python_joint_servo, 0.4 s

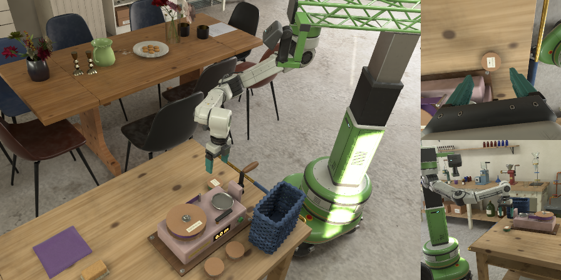R joints -25 72 -63 59 -120 101 118, 682 510 993, 0 1 -100, -65 -76 -1, 80. Torso joints 466. Camera 712 1565 1966, 0 -78 -63, -100 -5 5
arm.servo_j([-0.440, 1.250, -1.101, 1.038, -2.092, 1.770, 2.057])
arm.gripper.move(0.080)
torso.move(0.466)

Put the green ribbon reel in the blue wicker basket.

arm.servo_j([-0.444, 1.179, -1.143, 0.965, -2.128, 1.670, 2.011])
arm.gripper.move(0.094)
